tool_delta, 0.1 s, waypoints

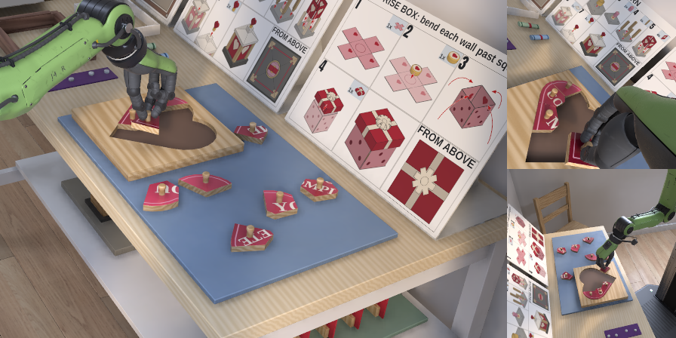R -118 705 1257, 2 100 -1, 62 0 78, 4, tips 15 37 124, 24 56 126, 6 56 126, -10 40 61. Base. Camera 795, 5 54 84, 100 -9 0

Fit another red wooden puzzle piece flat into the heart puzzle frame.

R529497505500500489496t500504499i500498500m500498499r500500500
